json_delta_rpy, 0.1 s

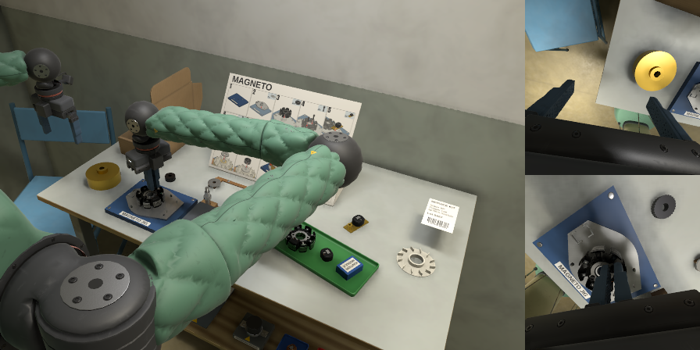R 614 135 66, 0 0 -100, 94 -33 0, 7. L 603 436 150, 0 0 -100, 0 -100 0, 110. Base. Camera -133 -546 818, 73 34 -59, 43 -90 2

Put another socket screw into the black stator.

{"right": {"position": {"x": 0.0, "y": 0.3, "z": -1.8}, "rotation": {"roll": 0.0, "pitch": 0.1, "yaw": -0.9}, "grip": 0.00}}
